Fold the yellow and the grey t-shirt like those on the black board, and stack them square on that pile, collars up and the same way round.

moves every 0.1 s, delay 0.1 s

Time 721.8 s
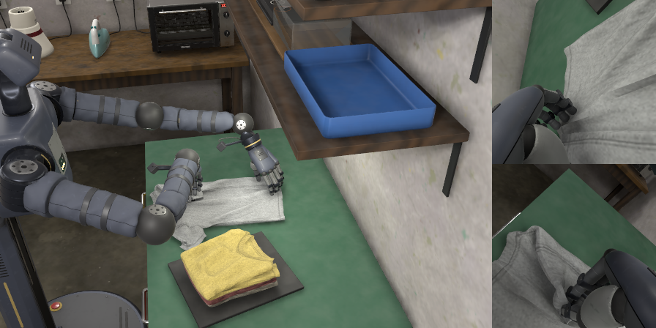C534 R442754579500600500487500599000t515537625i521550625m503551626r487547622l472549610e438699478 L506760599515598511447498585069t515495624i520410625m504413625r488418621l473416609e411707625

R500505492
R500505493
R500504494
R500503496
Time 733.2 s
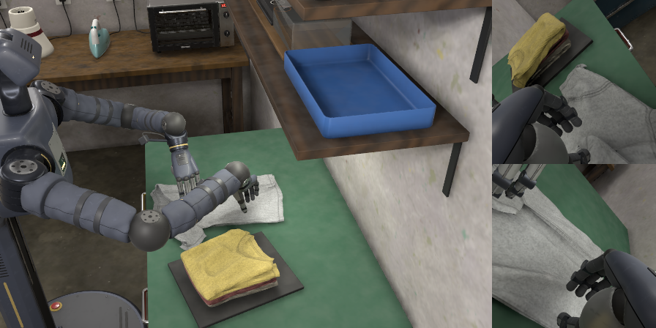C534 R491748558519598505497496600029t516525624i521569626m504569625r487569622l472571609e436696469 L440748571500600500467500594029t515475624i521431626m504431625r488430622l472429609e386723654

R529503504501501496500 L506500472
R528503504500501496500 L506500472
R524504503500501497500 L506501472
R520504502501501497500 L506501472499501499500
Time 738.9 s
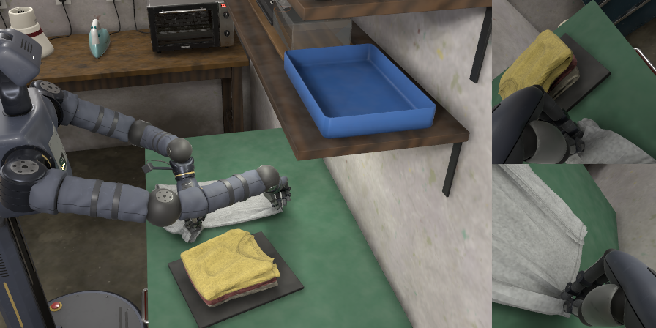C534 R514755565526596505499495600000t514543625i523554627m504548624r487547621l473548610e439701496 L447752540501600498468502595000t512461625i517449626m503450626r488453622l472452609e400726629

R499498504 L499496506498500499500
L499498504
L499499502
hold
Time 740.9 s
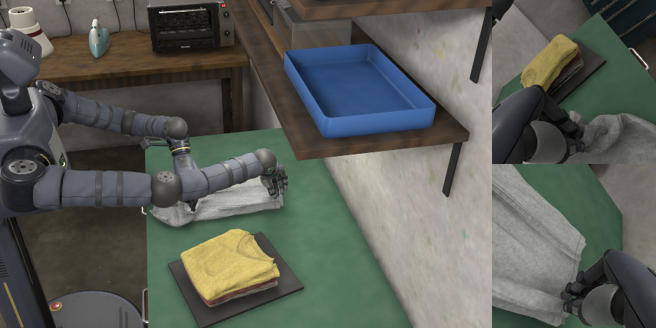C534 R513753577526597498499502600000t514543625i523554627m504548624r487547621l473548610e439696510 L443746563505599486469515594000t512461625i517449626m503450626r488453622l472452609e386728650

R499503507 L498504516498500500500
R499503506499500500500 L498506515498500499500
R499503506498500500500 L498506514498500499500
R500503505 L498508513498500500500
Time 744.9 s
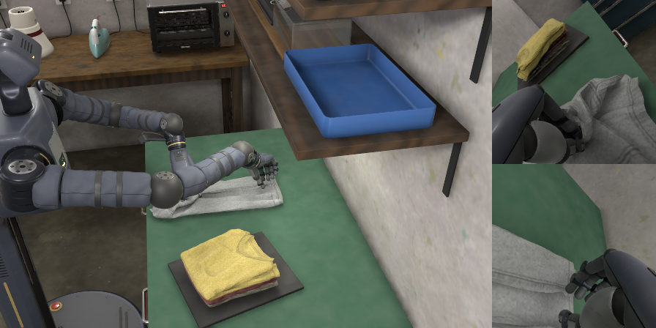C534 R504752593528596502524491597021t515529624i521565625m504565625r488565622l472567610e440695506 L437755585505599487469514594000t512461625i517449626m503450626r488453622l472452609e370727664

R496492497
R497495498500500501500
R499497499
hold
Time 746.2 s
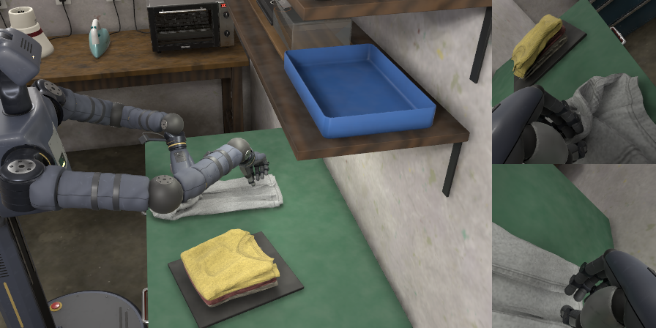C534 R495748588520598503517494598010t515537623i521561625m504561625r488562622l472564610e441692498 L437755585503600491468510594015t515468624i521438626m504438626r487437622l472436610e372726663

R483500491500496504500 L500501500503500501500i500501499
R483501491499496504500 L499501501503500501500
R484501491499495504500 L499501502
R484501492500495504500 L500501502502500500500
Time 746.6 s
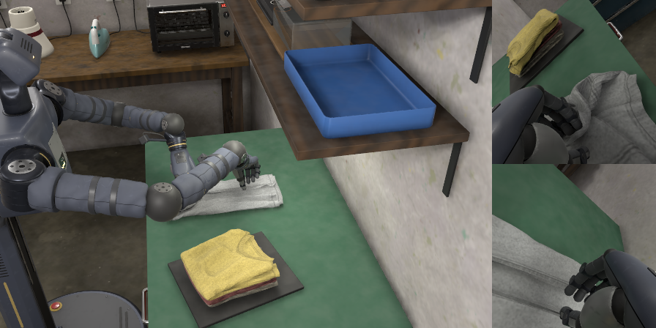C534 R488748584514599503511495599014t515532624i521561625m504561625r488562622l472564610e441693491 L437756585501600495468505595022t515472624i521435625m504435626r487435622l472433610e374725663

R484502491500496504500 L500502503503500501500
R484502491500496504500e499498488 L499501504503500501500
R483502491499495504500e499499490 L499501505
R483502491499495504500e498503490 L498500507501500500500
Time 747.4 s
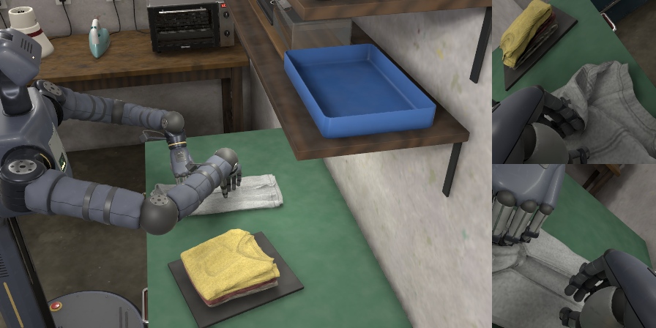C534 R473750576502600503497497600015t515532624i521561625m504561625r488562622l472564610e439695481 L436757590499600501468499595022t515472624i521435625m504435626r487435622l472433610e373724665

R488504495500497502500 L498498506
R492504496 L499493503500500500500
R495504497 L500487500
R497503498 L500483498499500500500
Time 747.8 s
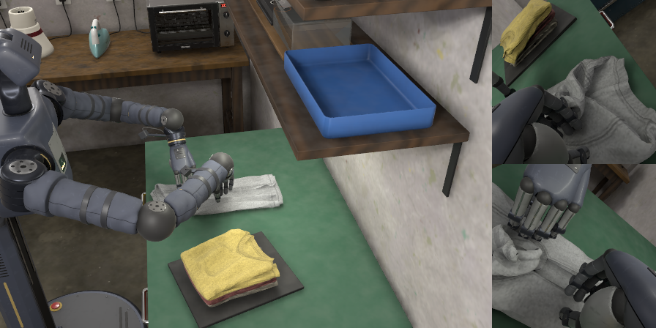C534 R467752574500600504492496600015t515532624i521561625m504561625r488562622l472564610e438696478 L435755593499600502468498595022t515472624i521435625m504435626r487435622l472433610e372723666

R498502499 L500482498
R499502500 L500484499
R499502500 L500489499499500500500
L500494499
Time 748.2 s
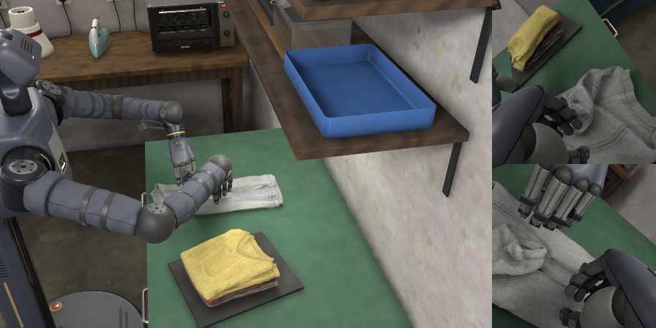C534 R466753573500600504492496600015t515532624i521561625m504561625r488562622l472564610e438697477 L435748592500600501468499595022t515472624i521435625m504435626r487435622l472433610e374720667

hold
hold
hold
L501500497t500506500i500494500m500494500r500493500l500494500
R500501500 L503499494
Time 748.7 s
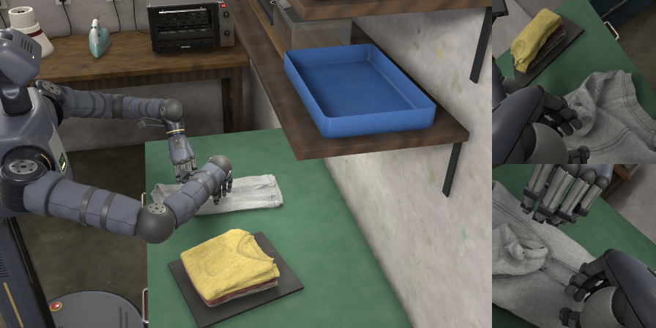C534 R466754573500600504492496600015t515532624i521561625m504561625r488562622l472564610e438697477 L435746592500600500468500595022t515472624i521435625m504435626r487435622l472433610e374720667

R499502500 L504498492
R499503499 L504498490
R499503499 L504499488
R499503499 L504499488
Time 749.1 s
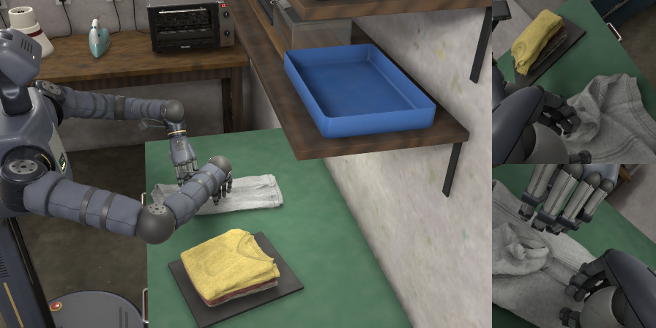C534 R466755573500600504492496600015t515532624i521561625m504561625r488562622l472564610e438697477 L437746589500600500468500595033t515477624i521429625m504429626r487428622l472427610e377720665

R499504500 L505499489
R500505500 L505499489
R500505500 L504500489
R500504500 L504500490
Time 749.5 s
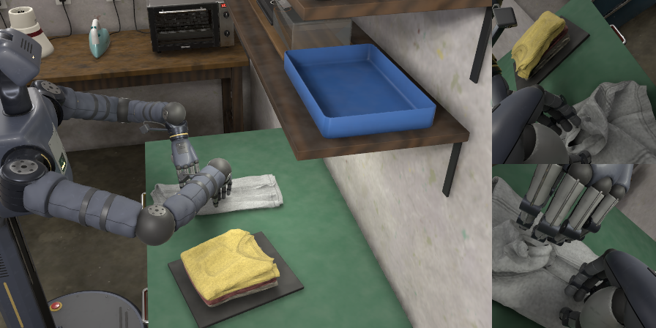C534 R466756573500600504492496600015t515532624i521561625m504561625r488562622l472564610e438698477 L439746584500600500468500595034t515477624i521429625m504429626r487428622l472427610e381721661

R500505500 L504502490
R500506500 L504504490
R500506500 L503505491
R500505500 L503505492
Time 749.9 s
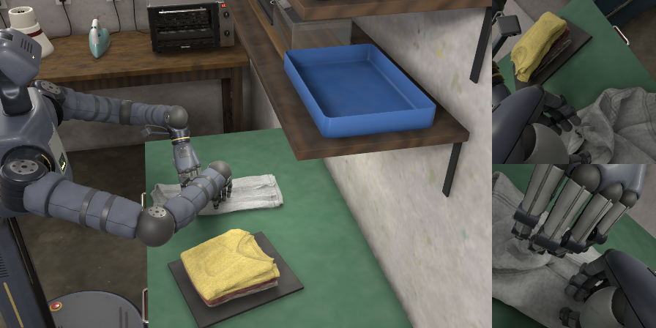C534 R466759573500600504492496600015t515532624i521561625m504561625r488562622l472564610e437700477 L441747579500600500468500595034t515477624i521429625m504429626r487428622l472427610e384722658

R500504500 L502504494
R500503500m500501500 L501503496
hold
hold
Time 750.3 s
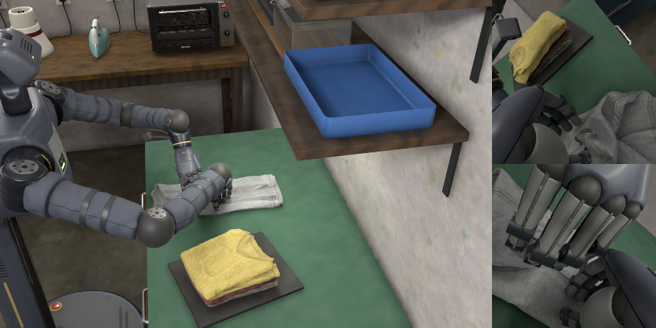C534 R466760573500600504492496600014t515532624i521561625m504561625r488562622l472564610e437700477 L442748577500600500468500595034t515477624i521429625m504429626r487428622l472427610e385723656

Rt500500501
hold
Rm499501501 L500501500
L501504500
L501507499
L501509498
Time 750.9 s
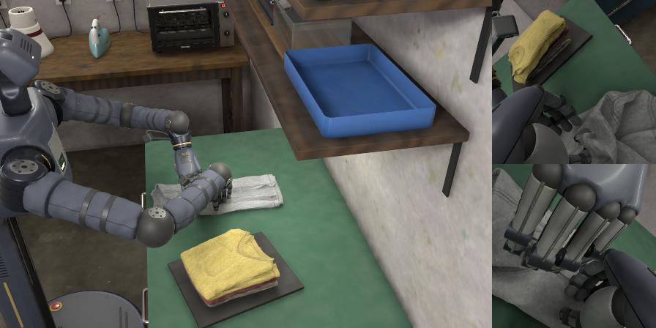C534 R466760573500600504492496600015t515532625i521561625m503562626r488562622l472564610e437700477 L442750576500600500468500595034t515477624i521429625m504429626r487428622l472427610e385723656

L501509499
Rt499500499 L501509499
Rm501501500 L501508499
L501505499
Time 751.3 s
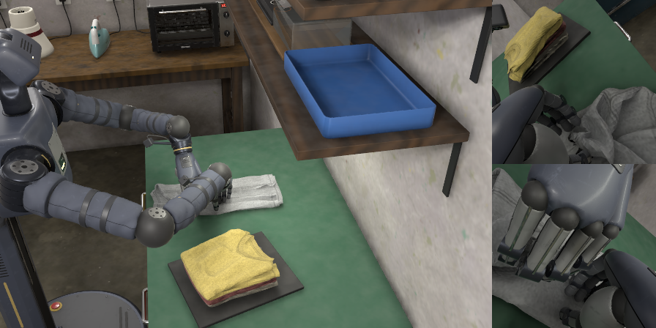C534 R466760573500600503492497600015t515532624i521561625m503562626r488562622l472564610e437700477 L442754576500600500468500595034t515477624i521429625m504429626r487428622l472427610e384725655

hold
hold
Rr500497500l500497500
Rt500504499i500498499m500499499r500494500l500495500 Lt500496500i500504500m500505500r500505500l500504500
Rt501509498i500496499m500497499r500495500 Lt500495500m500506500r500506500
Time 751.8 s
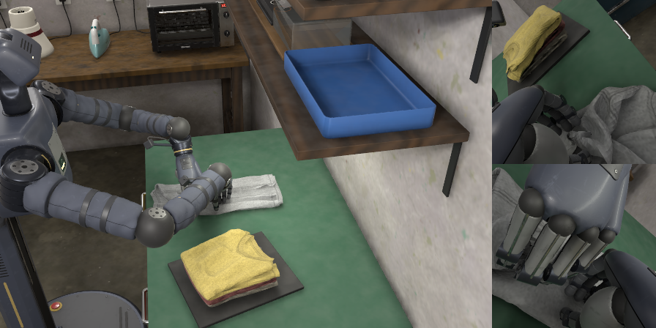C534 R466760573500600504492496600015t515532624i521561625m504562625r488561622l472563610e437700477 L442754575500600500468500595033t515477624i521429625m504429626r487428622l472427610e384725654

Rt501511497i500495499 Li500505500m500506500r500506500l501505500
Rt501510497m500497499 Lt500496500i500505500m500506500r500506500l501506500
Rt501505499m500498500r500499500l500499500 Lt500496500i500505500m500506500r500506500l500506500
Rt500499500i500499500m500499500l500498500 Li500505500m500506499r500506500l500506500
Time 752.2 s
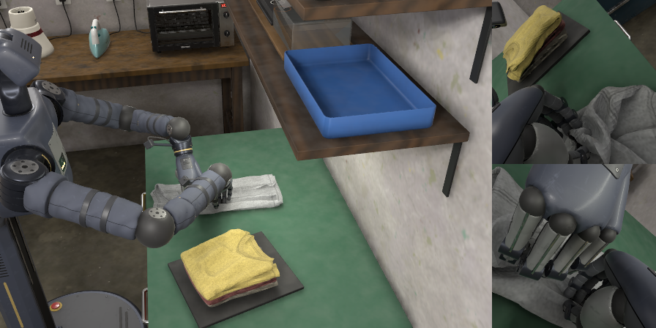C534 R466760573500600504492496600002t516542621i521557624m504559624r488557622l472559610e437701477 L442754576500600500468500595021t515472624i521435625m504437626r487436622l473434610e384725655

Rt500497501i499500500r500498500 Lt500496500i500505500m500506499r500506500l500506500
Rt500496501i500501500l500498500 Lt500496500i500505500m500505500r500506500l500506500
Rt500496502m500500501 Lt500496500i500505500m500504500r501506499l500506500
Rt499496502i500501501 Lt500496500i500505500m500505500r501506499l500506500
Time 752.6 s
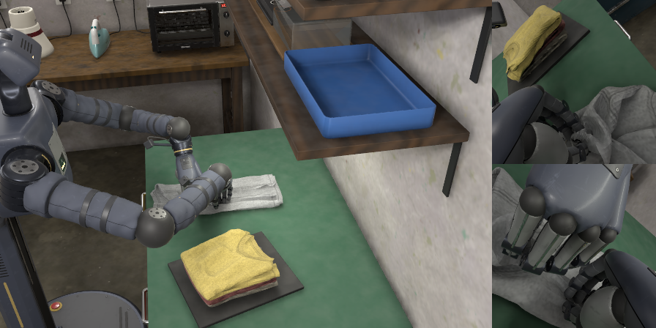C534 R466760573500600504492496600004t516539622i521558624m504558624r488555622l472557610e437701477 L442754576500600500468500595010t515467624i521442625m504444625r487444622l472441610e384725655

Ri500502501m500501501 Lt500496500i500505500m500505500r500506500l500506500
Ri500501501r500499500 Lt500495500i500506500m500505500l500506499
Rm499500500l501499500 Lt499495500i500506500m500505500r500505500l500505499
Rt500497501 Lt499495500i500507499m500505500
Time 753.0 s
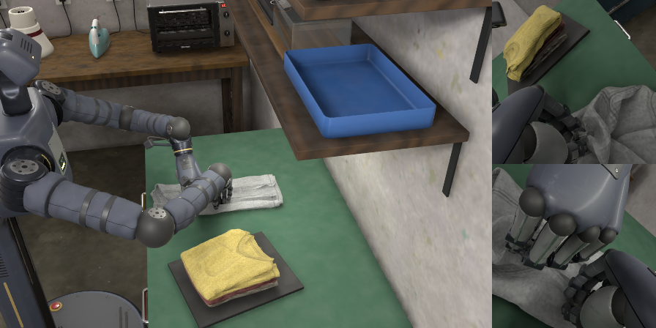C534 R466760573500600504492496600005t515538623i521558625m504559625r488554622l472556610e437701477 L442754576500600500468500595000t515464625i521447626m504449626r487450622l472449609e384725655

Rr500499500 Lt500493499
Lm500502499
Rm501500500 Lt501485495i499509497m501504497
Lt502478492i498513495m501506496
Lt502475490i498515494m501507496
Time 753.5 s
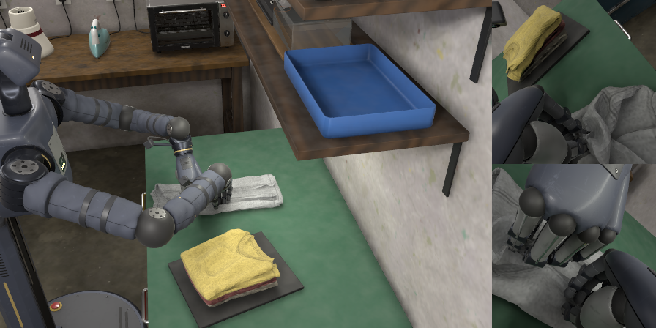C534 R466760573500600504492496600005t515538623i521558625m504558625r488553622l473556610e437701477 L442754576500600500468500595000t515463625i521448626m504451626r488453622l472451609e384725655

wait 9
L500500499
hold
hold
hold
L500498502
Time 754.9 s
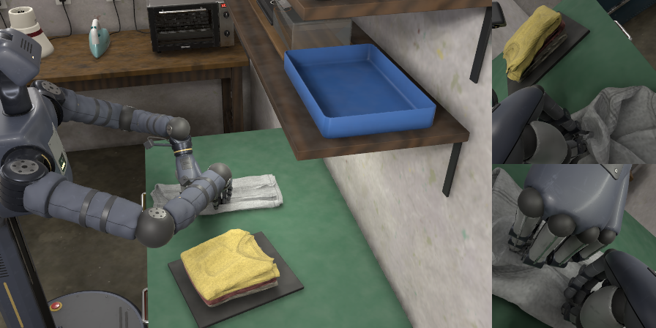C534 R466760573500600504492496600005t516538623i521558625m504558625r488553622l473556610e437701477 L442754575500600500468500595000t514463625i520449626m504451626r488453622l472451609e384725654

L499496503
L497494505
L496493507
L496494508
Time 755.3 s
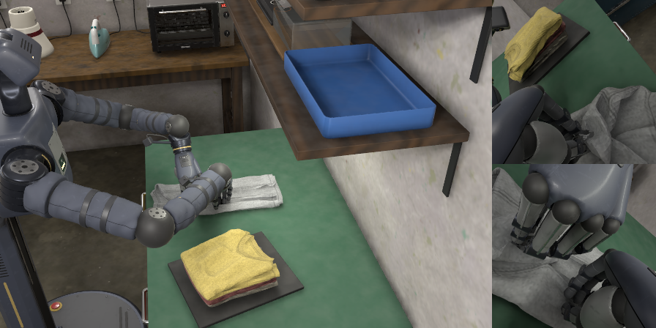C534 R466760573500600504492496600005t516538623i521558625m504558625r488553622l473556610e437701477 L441752577500600500468500595000t514463625i520449626m504451626r488453622l472451609e384725656

L496495508
L496497508
L496499508
L495501509498500499500
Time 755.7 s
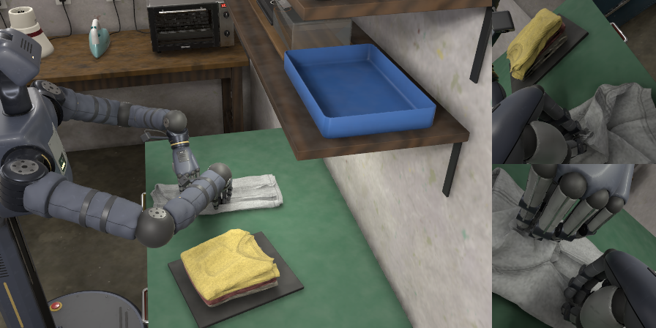C534 R466760573500600504492496600005t516538623i521558625m504558625r488553622l473556610e437701477 L439750581500600500468500595000t514463625i520449626m504451626r488453622l472451609e382724658

L495502509497500499500
L495502510496500499500
R500502499 L495502510496500499500
L495504509496500499500
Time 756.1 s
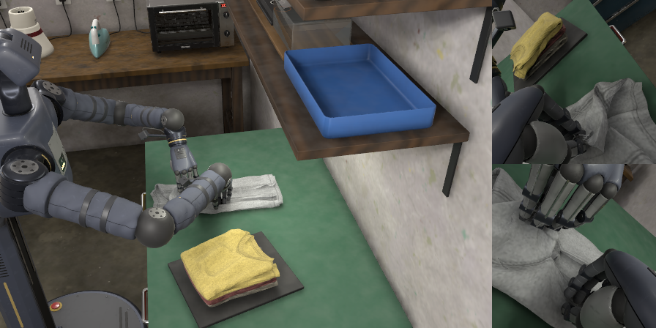C534 R466760573500600504492496600005t516538623i521558625m504558625r488553622l473556610e437701477 L437751585502600495468505595000t514463625i520449626m504451626r488453622l472451609e376724662

L496503509496500499500
L496504509497500499500
L496505508497500499500
L496506508
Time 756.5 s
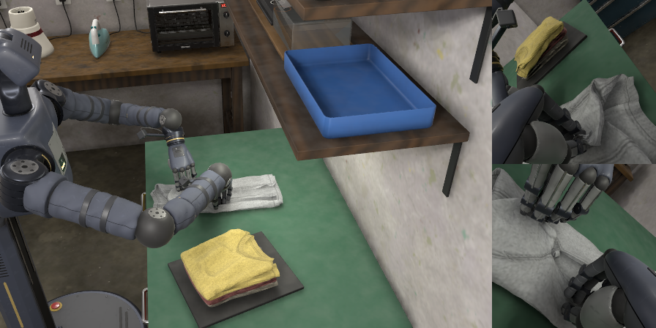C534 R466760573500600504492496600006t515538623i521558625m504558625r488553622l473556610e437701477 L435753588504599490468511594000t514463625i520449626m504451626r488453622l472451609e370725666

L497505507498500500500
L498504505
L499503503
L499502501500500500500
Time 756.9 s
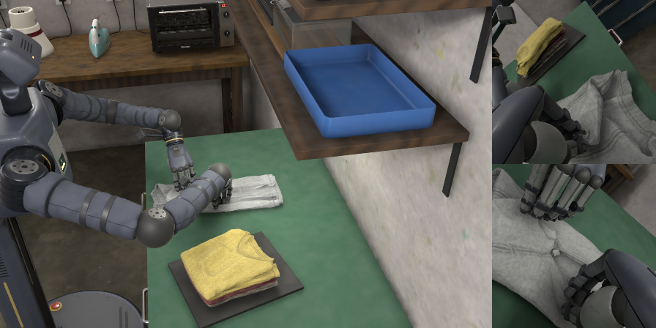C534 R466760573500600504492496600006t515538623i521559625m504558625r488553622l473556610e437701477 L434755591504599487469514594000t514463625i520448626m504451626r488453622l472451609e366726668

hold
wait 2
L501500499
L502500498501500500500
L503501496502500501500
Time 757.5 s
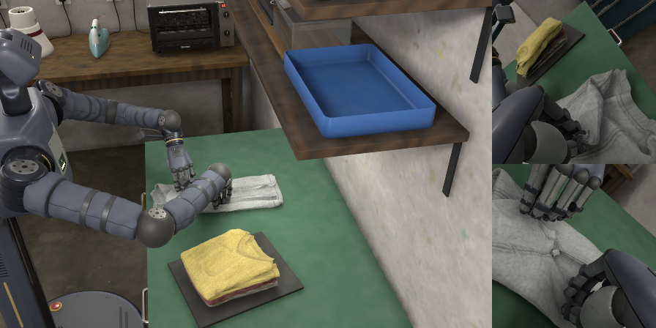C534 R466760573500600504492496600006t515538623i521559625m504558625r488553622l473556610e437701477 L434755590504599487469514594000t514463625i520448626m504451626r488453622l472451609e366726667

L504501495503500501500
L504501495503500501500
L504501494503500501500
L504501494503500501500
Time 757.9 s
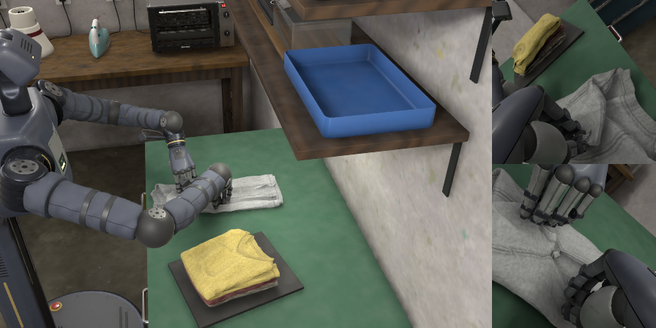C534 R466760573500600504492496600006t515538623i521559625m504558625r488553622l473556610e437701477 L436756589503600491469510594000t514463625i520448626m504452626r488453622l472451609e369726666

L504501494503500500500
L504501495502500500500
L503501496502500501500
L502501497502500501500
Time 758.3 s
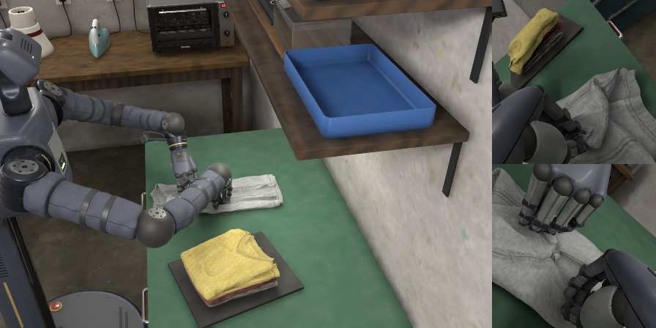C534 R466760573500600504492496600006t515538623i521559625m504558625r488553622l473556610e437701477 L437756586502600495469506595000t514463625i520449626m504452626r488453622l472451609e373726663

L501501497
L501501498
hold
hold
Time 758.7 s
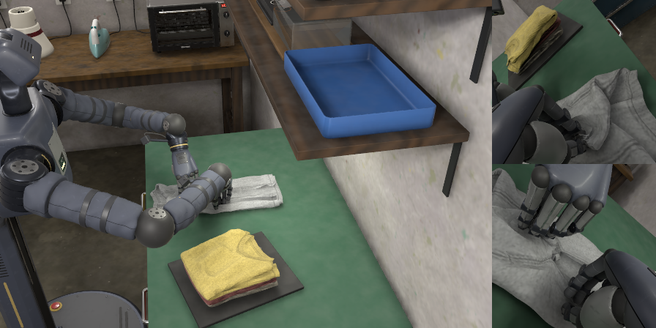C534 R466760573500600504492496600006t515538623i521559625m504558625r488553622l473556610e437701477 L438757585501600496469504595000t514463625i520449626m504452626r488453621l472451609e375726662

L500500500502500500500t503476491
L500500500503500501500t503482493i500510496m500502498r500496500l500497501
L500500502503500501500t501495497i501499499m500493499r500493500l499491501
L499500505503500501500t501505499i500493500m500489500r499482502l500486501
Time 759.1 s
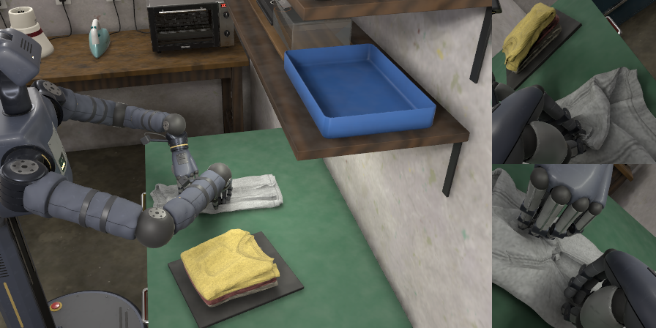C534 R466760573500600504492496600006t515538623i521559625m504558625r488553622l473556610e437701477 L438757586500600499468501595000t514462625i521448626m504451625r488452621l472449609e376725662

L498500509t500508500i500491499m500488500r500487501l500487500
L498500511t501509500i500489499m500490500r500492500l501493499
L498500512t500504500i500494500m500495500l501497499
L497499512i500498500r500499499
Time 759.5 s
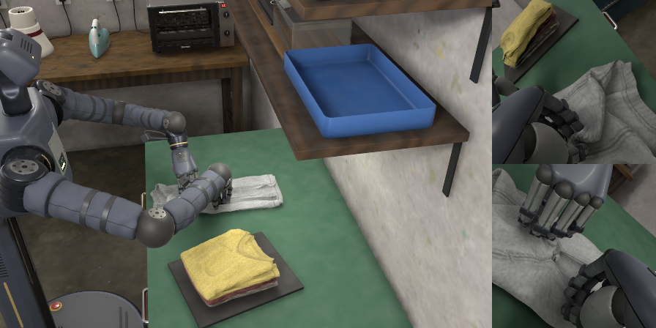C534 R466760573500600504492496600006t515538623i521558625m504558625r488553622l473556610e437701477 L437757590500600501468499595017t515469624i521438625m504438625r487437622l472436609e375724663

L497500511
L498500508
L499499505
L499497501
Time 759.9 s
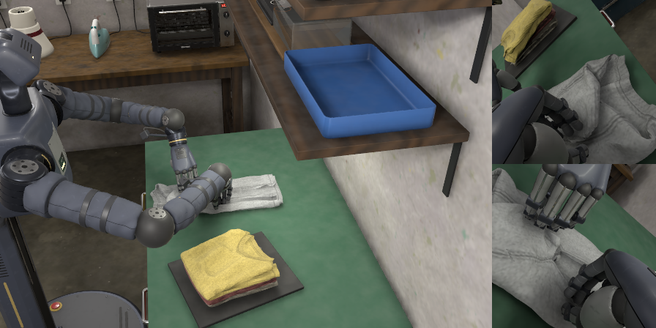C534 R466760573500600504492496600006t515538623i521558625m504558625r488553622l473556610e437701477 L436756594500600501468499595018t515470624i521437625m504437625r487437621l473435609e372723666

L499495499
L498493499
L498492498
L498491497
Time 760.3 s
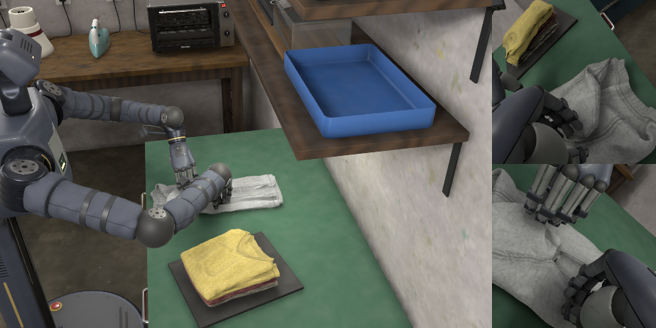C534 R466760573500600504492496600006t515538623i521558625m504558625r488553622l473556610e437701477 L435754594500600501468499595018t515470624i521437625m504437625r487437621l473435609e371723667

L497489496
L497488496499500500500
L497488495
L497489495
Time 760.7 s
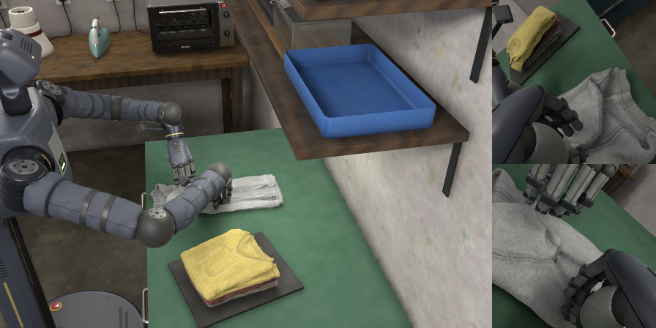C534 R466760573500600504492496600006t515538623i521558625m504558625r488553622l473556610e437701477 L434749592500600500468500595018t515470624i521437625m504437625r487437621l473435609e372721667

L498491496
L499494497
L500497498
hold
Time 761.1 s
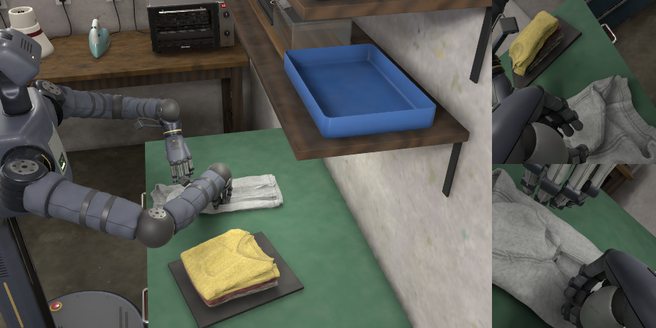C534 R466760573500600504492496600006t515538623i521558625m504558625r488553622l473556610e437701477 L433746591500600500468500595018t515470624i521437625m504437625r487437621l473435609e374720667

hold
R500496499499499500500 L497503504t500499500i500501500m500501500r500501500l500501500
R499490499498498500500 L493505509t500497500
R498484500498497500500 L490507512t501490498i500504499m500502499
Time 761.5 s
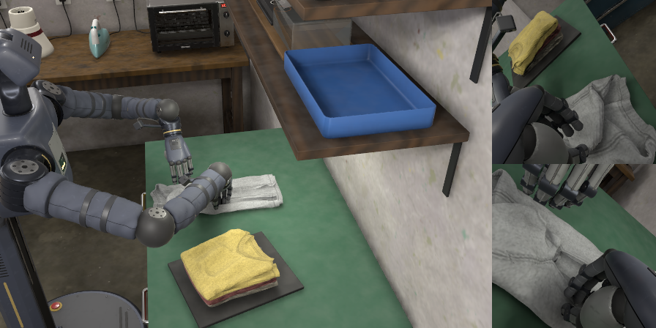C534 R466759573500600503491497600007t515536624i521559625m504558625r488553622l473556610e437700477 L432746592500600500469500595017t515469624i521438625m504437625r487437621l473436609e373720667

R495481500498496500500e503486501 L489509514t500497500i500501500m500501500
R492485500t500496500i500503500m500503500r500508500l499508500 L491508510t500502500
R489491498499499500500 L494507505
R485495497r500507500 L497506502
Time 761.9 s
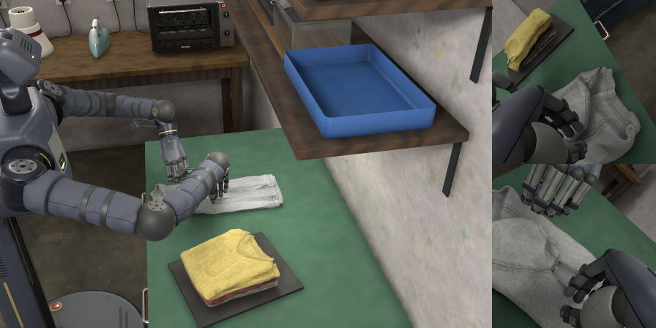C534 R463753573500600500487500599011t515534624i521560625m504560625r488557622l472559610e438695477 L428750596500600500468500595012t515466624i521439625m504438625r487438621l473436609e366720671

R481495497t500499500l500503500 L497505501500500500500
R477496497 L497504501
R474497497 L497504501
R472497497 L498504501
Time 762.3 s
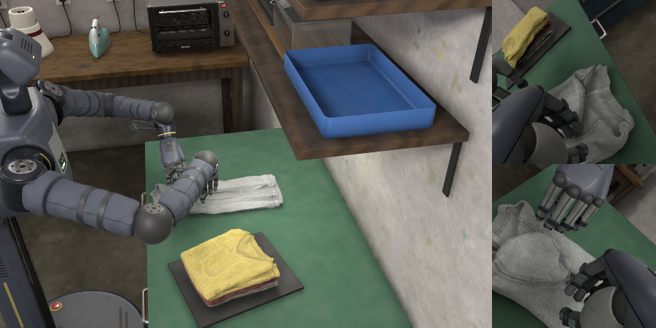C534 R454751571500600500487500599015t515532624i521562625m504561625r488562622l472564610e438694473 L427752597500600500468500595014t515468624i521439625m504438625r487438621l473436609e364721672

R473497497e498494491 L498504501
R474499498e499493494 L499504501
R475500499500500500500 L499505501
R475502499 L499506501
